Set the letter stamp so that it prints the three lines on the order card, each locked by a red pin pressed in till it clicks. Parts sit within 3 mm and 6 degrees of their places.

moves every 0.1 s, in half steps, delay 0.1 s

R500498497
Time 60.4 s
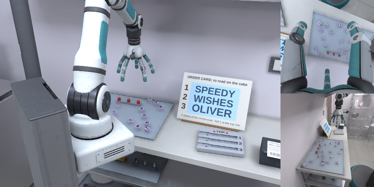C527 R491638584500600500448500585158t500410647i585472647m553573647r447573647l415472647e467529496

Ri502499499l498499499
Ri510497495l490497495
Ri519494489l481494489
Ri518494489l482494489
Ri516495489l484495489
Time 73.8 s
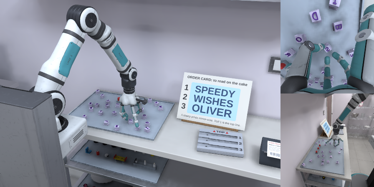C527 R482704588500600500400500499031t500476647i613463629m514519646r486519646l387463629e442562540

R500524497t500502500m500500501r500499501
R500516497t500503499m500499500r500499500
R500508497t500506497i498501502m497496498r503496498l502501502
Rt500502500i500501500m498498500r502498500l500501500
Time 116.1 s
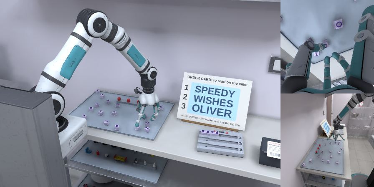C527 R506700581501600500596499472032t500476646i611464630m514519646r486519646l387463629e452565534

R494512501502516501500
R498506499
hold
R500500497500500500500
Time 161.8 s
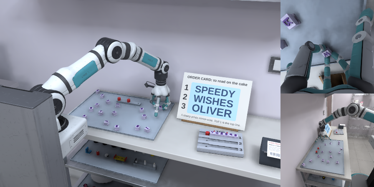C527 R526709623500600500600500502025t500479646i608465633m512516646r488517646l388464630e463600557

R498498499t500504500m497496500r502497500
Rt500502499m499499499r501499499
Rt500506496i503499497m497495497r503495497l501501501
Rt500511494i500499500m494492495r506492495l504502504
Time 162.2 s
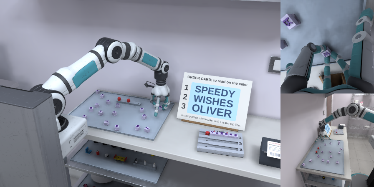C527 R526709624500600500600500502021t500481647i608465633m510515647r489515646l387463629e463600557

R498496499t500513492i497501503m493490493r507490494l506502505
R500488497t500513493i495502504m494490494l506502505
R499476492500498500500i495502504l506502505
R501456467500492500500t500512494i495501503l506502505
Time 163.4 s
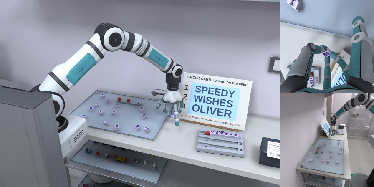C527 R539698580500600500587500549018t500483646i596469642m509514646r490515646l403469642e467579536

R559498396498456499500i495502503l504501502
R555498406500456500500
R552498416500456500500
R548498431498456499500m496490495r505489494l502501501
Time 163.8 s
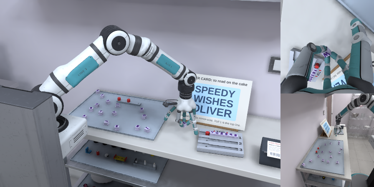C527 R552698559500600501567500575018t500483646i592470644m509514646r490515646l407470644e473579526

R542498444498456499500
R531504461498458499500
R523510472498460499500
R511520483500468500500
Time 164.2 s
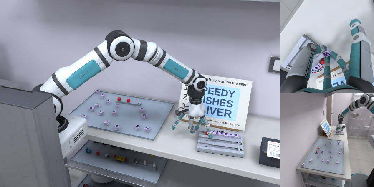C527 R561699548500600500539500592018t500483646i591471645m509514646r490514646l408471644e477583521

R506526489500478500500
R501520496
R498510499500496497500
R497502500
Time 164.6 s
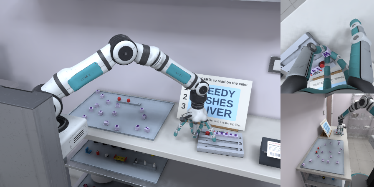C527 R563703546500600500526500596018t500483646i591471645m509514646r490514646l409471644e480587520

hold
hold
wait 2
R504502501500502500500
R510506500500504500500
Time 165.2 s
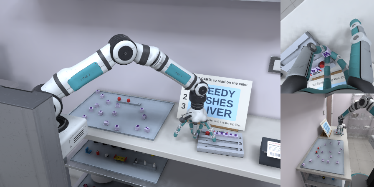C527 R563704546500600500526500597018t500483646i591471645m509514646r490514646l409471644e480587520

R517506498
R521502494t500509495m497492495r504492495l501500500
R526498493t500504498m498498499r500498499
R526500493t500500499m499501500r499501500l499500500
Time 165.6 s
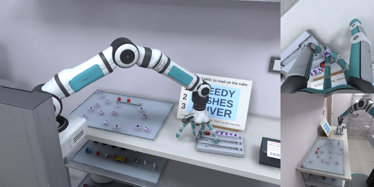C527 R566705546500600500527500596018t500482646i591471645m510513646r491514646l409471645e482591520

R519498492m500501500r499501500l499500500
R511498493t500500499m501501500r499502500
Rm501501500r498502500
Rt500498500m502503500r497503500
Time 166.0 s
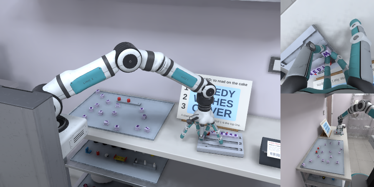C527 R571706545500600500527500596021t500480646i591471645m510515646r490515646l408471644e484595519

Rt500496500m503503500
Rt500497500i501500499l499500499
Ri511496494m502502500l490496494
Rt500499501i515495490r499501501l487495492
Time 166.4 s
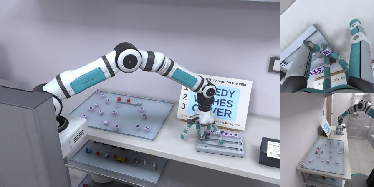C527 R571706545500600500527500596028t500477646i591471645m512517646r487518646l408471644e484595519

Rt500497501i515495489m502503501r498503501l487496491
R498496499t500496501i509497493m503504501r497503501l491497493
R498494499t500497500i509497493l492498494
R497492497l493498494
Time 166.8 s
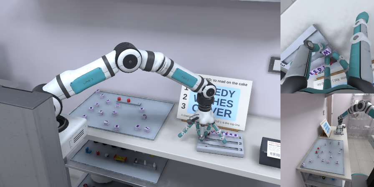C527 R571706545500600500527500596034t500474647i604466637m514520647r485520647l394466635e484595519

R496490499
R497496500i503499497
R497500500l498499498
R498504499l498499498
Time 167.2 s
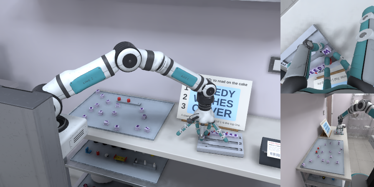C527 R571705545500600500527500596038t500473646i611464631m516522647r484521647l389464631e484594519

R498502499t500501500m499498499r502498499
Rt500505500m497495499r504496499
Rm497495500r503496500
Rt500502500m499499500r501499500
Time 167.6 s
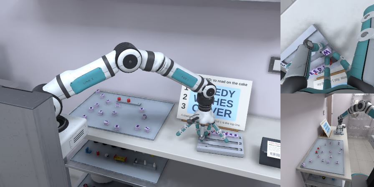C527 R571705545500600500527500596034t500475646i612464629m515520646r486520646l387463629e484595519

Rt500504499i499500501m498497499r502497499l501500501
Rt500501500i501500500m499499500r501499500l500500499
Rm499499500
Rt500498500m501501500r499501500
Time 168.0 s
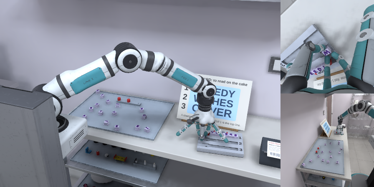C527 R571706545500600500527500596026t500479646i613463629m512517646r488517646l389464630e484595519

Rt500497500m502503500r498503500l498499498
Rt500496500i501499499m503504500r497504500l498499498
hold
Rl496499496
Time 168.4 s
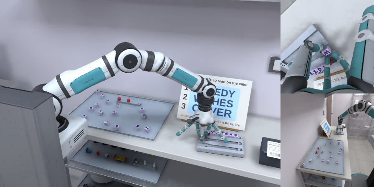C527 R571706545500600500527500596033t500475646i612464630m514520646r486520646l390464632e484595519

hold
hold
R496490499l497499497
R493480499500504500500t500504499i499500501m498497499r502497499l498499498
R481470505500516500500t500501500i500501500m500499500r500499500l497499497
